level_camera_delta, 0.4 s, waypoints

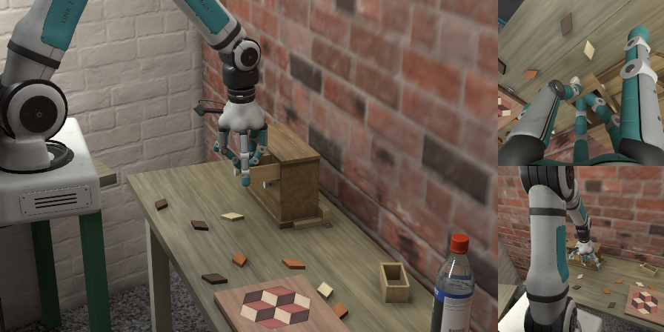R -13 687 1602, 3 100 3, 94 -4 35, 5, tips 0 -11 145, 97 -31 142, 6 9 146, -6 9 146, -90 -29 145. Base. Camera 1579, 0 40 92, 100 0 0

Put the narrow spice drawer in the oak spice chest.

R529500510500500500500t500521485i502499499m487482485r512483486l500500500
